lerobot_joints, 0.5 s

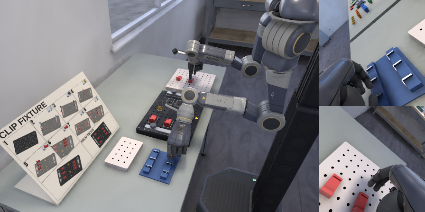R joints -11 15 0 85 -38 -105 93, 437 -255 43, -1 0 -100, 0 -100 0, 52, tips 15 13 125, 24 81 126, 6 80 125, -10 41 66, -21 39 59. L joints 48 -5 -42 96 -47 -88 84, 357 358 16, 0 12 -99, 0 -99 -12, 3, tips 18 -33 106, 18 -60 107, 6 -43 74, -10 -40 66, -21 -39 60. Torso joints 724. Base. Camera 196 962 709, 28 -76 -59, -94 -35 1
{"right_j1.pos": -11.3, "right_j2.pos": 14.6, "right_j3.pos": 0.1, "right_j4.pos": 85.4, "right_j5.pos": -37.5, "right_j6.pos": -105.2, "right_j7.pos": 92.7, "right_grip.pos": 55, "right_thumb_x.pos": 15.3, "right_thumb_y.pos": 13.1, "right_thumb_z.pos": 124.5, "right_index_x.pos": 23.6, "right_index_y.pos": 81.0, "right_index_z.pos": 125.9, "right_middle_x.pos": 6.1, "right_middle_y.pos": 80.2, "right_middle_z.pos": 125.3, "right_ring_x.pos": -9.8, "right_ring_y.pos": 40.6, "right_ring_z.pos": 66.2, "right_little_x.pos": -21.0, "right_little_y.pos": 39.5, "right_little_z.pos": 59.2, "left_j1.pos": 47.7, "left_j2.pos": -4.9, "left_j3.pos": -42.2, "left_j4.pos": 95.9, "left_j5.pos": -47.1, "left_j6.pos": -87.6, "left_j7.pos": 84.3, "left_grip.pos": 3, "left_thumb_x.pos": 17.7, "left_thumb_y.pos": -33.4, "left_thumb_z.pos": 106.0, "left_index_x.pos": 18.1, "left_index_y.pos": -60.2, "left_index_z.pos": 107.4, "left_middle_x.pos": 6.1, "left_middle_y.pos": -43.4, "left_middle_z.pos": 74.1, "left_ring_x.pos": -9.9, "left_ring_y.pos": -40.0, "left_ring_z.pos": 66.2, "left_little_x.pos": -21.4, "left_little_y.pos": -39.5, "left_little_z.pos": 59.7, "t1.pos": 724.4, "forward.pos": 0.0, "left.pos": 0.0, "turn_left.pos": 0.0}

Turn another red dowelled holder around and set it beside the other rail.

{"right_j1.pos": -11.8, "right_j2.pos": 13.8, "right_j3.pos": -0.1, "right_j4.pos": 83.0, "right_j5.pos": -37.3, "right_j6.pos": -102.5, "right_j7.pos": 95.6, "right_grip.pos": 55, "right_thumb_x.pos": 15.3, "right_thumb_y.pos": 13.7, "right_thumb_z.pos": 124.6, "right_index_x.pos": 23.6, "right_index_y.pos": 80.8, "right_index_z.pos": 125.9, "right_middle_x.pos": 6.1, "right_middle_y.pos": 80.3, "right_middle_z.pos": 125.3, "right_ring_x.pos": -9.9, "right_ring_y.pos": 40.6, "right_ring_z.pos": 65.4, "right_little_x.pos": -20.7, "right_little_y.pos": 39.4, "right_little_z.pos": 59.2, "left_j1.pos": 47.7, "left_j2.pos": -4.9, "left_j3.pos": -42.2, "left_j4.pos": 95.9, "left_j5.pos": -47.1, "left_j6.pos": -87.6, "left_j7.pos": 84.3, "left_grip.pos": 4, "left_thumb_x.pos": 17.8, "left_thumb_y.pos": -33.2, "left_thumb_z.pos": 105.9, "left_index_x.pos": 17.8, "left_index_y.pos": -60.4, "left_index_z.pos": 107.5, "left_middle_x.pos": 6.1, "left_middle_y.pos": -43.4, "left_middle_z.pos": 74.2, "left_ring_x.pos": -9.9, "left_ring_y.pos": -40.0, "left_ring_z.pos": 66.2, "left_little_x.pos": -21.2, "left_little_y.pos": -39.5, "left_little_z.pos": 59.8, "t1.pos": 724.4, "forward.pos": 0.0, "left.pos": -0.1, "turn_left.pos": 0.0}
